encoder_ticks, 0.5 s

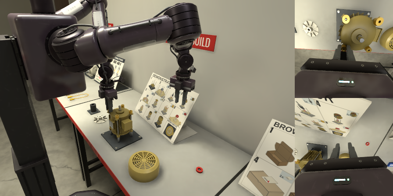R joints 110 39 -122 89 -71 15 125, 538 -238 242, 1 0 -100, 24 -97 0, 27. L joints 125 -8 -131 127 -35 5 -147, 272 9 176, 0 0 -100, -3 -100 0, 17. Torso joints 855. Base. Camera -85 -748 635, 57 70 -43, 78 -62 2
3298,2487,662,3063,1245,2222,3472,27,3468,1956,553,3497,1655,2102,373,17,855,0,0,2048

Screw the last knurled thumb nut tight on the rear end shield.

3298,2487,662,3062,1244,2222,3472,27,3480,1944,545,3496,1674,2107,256,29,855,0,0,2048
